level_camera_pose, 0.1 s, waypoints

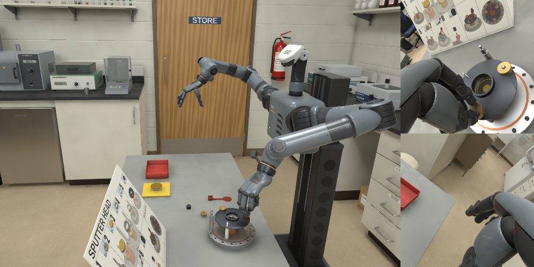R -46 391 1618, -1 100 1, -99 0 -10, 96, tips 17 -13 122, 29 106 123, 6 107 125, -18 107 121. L 172 579 895, 0 100 0, 75 0 66, 6, tips 17 -36 123, 25 -58 125, 6 -58 125, -13 -40 67. Base. Camera 681, 1 33 95, 100 -2 0
R488598654499600501401500490096t500500500i500500500m500500500r500500500 L543645474500600500575500566006t500500500i500500500m500500500r500500500 B500500500

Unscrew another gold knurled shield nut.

R488598654500600500401500490096 L543646473499600500577501564006t501499500i500501500
